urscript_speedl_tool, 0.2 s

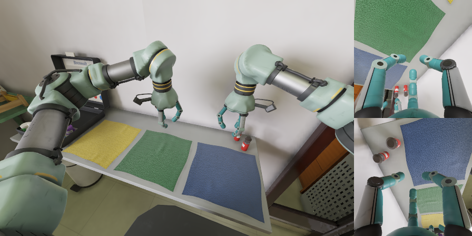R 209 338 396, -1 100 0, -86 0 -51, 43, tips 0 -29 147, 26 15 147, -26 15 147. L -39 326 430, 5 99 15, -68 -8 73, 34, tips 0 25 146, 22 -13 147, -21 -12 146. Base. Head 20 36. Camera 477, 0 59 81, 100 0 0

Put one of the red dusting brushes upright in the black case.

speedl(in_tool([0.001, -0.001, 0.000, -0.01, -0.01, 0.00]), a=5) # right
rq_move(177) # right
set_thumb([0.000, 0.000, 0.000]) # right
set_index([0.000, 0.000, 0.000]) # right
set_middle([0.000, 0.000, 0.000]) # right
speedl(in_tool([-0.001, -0.002, 0.000, 0.00, 0.00, 0.00]), a=5) # left
rq_move(194) # left
set_thumb([0.000, 0.000, 0.000]) # left
set_index([0.000, 0.000, 0.000]) # left
set_middle([0.000, 0.000, 0.000]) # left
set_base([0.004, -0.135, 0.01])
set_head([0.00, 0.00])
